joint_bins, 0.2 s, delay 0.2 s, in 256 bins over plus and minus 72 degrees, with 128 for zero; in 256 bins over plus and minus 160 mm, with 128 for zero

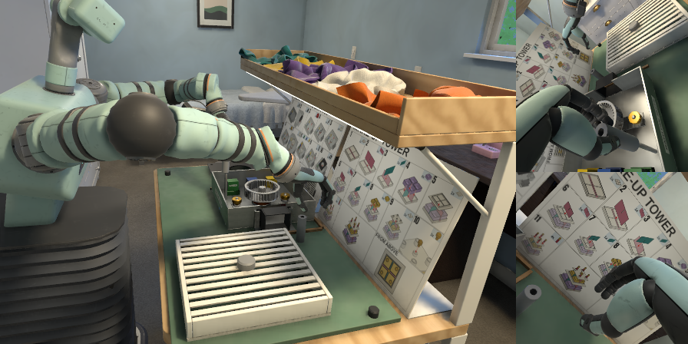R joints 112 82 -106 106 63 -47 86, 638 -295 145, 24 0 -97, 97 0 24, 33, tips 13 17 104, 17 62 105, 4 62 105. L joints 88 54 -55 114 103 -79 42, 494 27 171, 0 0 -100, -50 86 0, 13, tips 13 -25 104, 18 -50 105, 4 -52 105. Torso joints 156. Base. Camera 296 -978 521, 27 89 -37, 96 -27 4

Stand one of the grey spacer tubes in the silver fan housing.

128 128 128 128 128 128 128 104 128 128 128 128 128 128 128 128 128 128 128 127 129 125 128 129 0 128 128 128 128 128 128 128 128 128 128 128 128 128
